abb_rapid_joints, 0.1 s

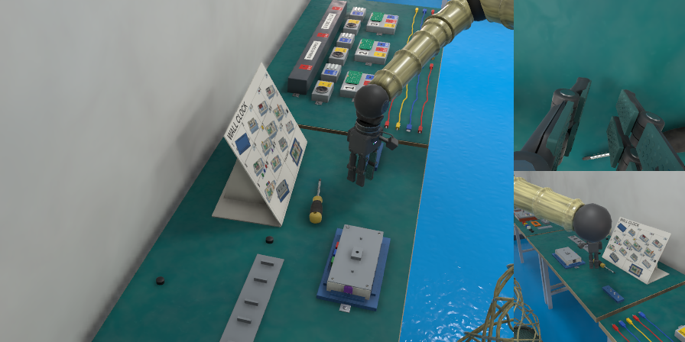R joints 65 64 86 123 -116 -74 91, 550 -286 81, 2 -1 -100, 48 88 0, 30. Torso joints 822. Base. Camera 480 1161 1105, 20 -79 -58, -97 -25 0
MoveAbsJ [65.2,64.0,85.7,122.8,-115.7,-74.2,91.4], vmax, fine, tool0;
g_MoveTo 29.7;
Set_torso [822.2];
Set_base [0.0,0.0,0.0];

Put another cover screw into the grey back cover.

MoveAbsJ [66.7,69.2,83.7,121.9,-114.2,-71.1,66.4], vmax, fine, tool0;
